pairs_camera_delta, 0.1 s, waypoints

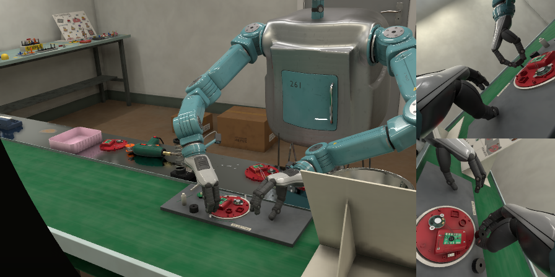R 3 179 1143, 6 93 36, 31 32 -89, 15, tips 16 30 124, 24 62 126, 7 59 125. L 145 188 1097, -43 90 -5, 66 36 66, 55, tips 14 -13 124, 24 -84 125, 7 -84 126. Base. Camera 624, -6 -93 -36

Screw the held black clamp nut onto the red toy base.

R: position x=-1 y=+2 z=+0 rotation rx=-0.2 ry=+0.2 rz=+0.1 grip=-15 thumb thumb_x=+2 thumb_y=+19 thumb_z=-6 index index_x=-2 index_y=-10 index_z=-3 middle middle_x=-1 middle_y=-12 middle_z=-6 | L: position x=-1 y=+9 z=+2 rotation rx=-0.3 ry=-0.2 rz=+0.2 grip=+12 thumb thumb_x=+4 thumb_y=+12 thumb_z=+0 index index_x=+0 index_y=-1 index_z=+0 | base forward=+0 left=+0 turn_left=+0.0
